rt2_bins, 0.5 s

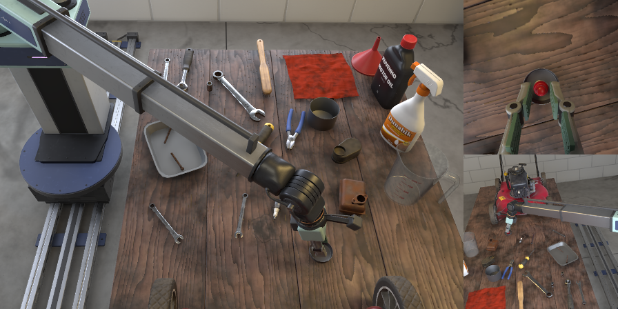R 672 903 764, 9 35 -93, 97 -25 0, 25. Base. Camera 1066 658 1666, -59 3 -80, 2 100 2

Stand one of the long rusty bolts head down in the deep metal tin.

0 92 87 169 139 133 171 188 128 128 128
